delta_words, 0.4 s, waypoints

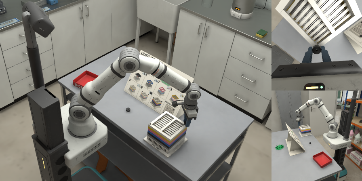R 352 1280 1249, 1 100 0, -20 0 98, 27. Base. Camera 2283, 4 65 76, 100 -6 0

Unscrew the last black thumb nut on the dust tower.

R down 1 ccw 25 close 10 B500500500
